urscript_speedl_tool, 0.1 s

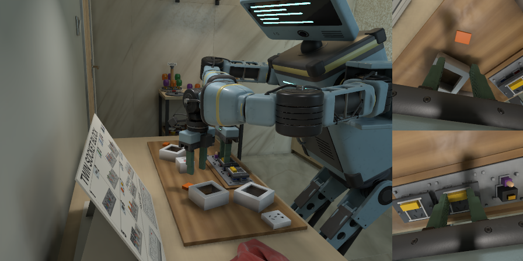R 117 396 1040, -1 100 0, -26 0 96, 31. L 13 366 865, 0 100 0, 66 0 75, 44. Base. Camera 460, 1 28 96, 100 -3 0

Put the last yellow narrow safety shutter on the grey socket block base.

speedl(in_tool([0.000, 0.000, 0.000, 0.00, 0.00, 0.00]), a=5) # right
rq_move(157) # right
speedl(in_tool([0.000, 0.000, 0.000, 0.00, 0.00, 0.00]), a=5) # left
rq_move(153) # left
set_base([0.000, 0.000, 0.00])
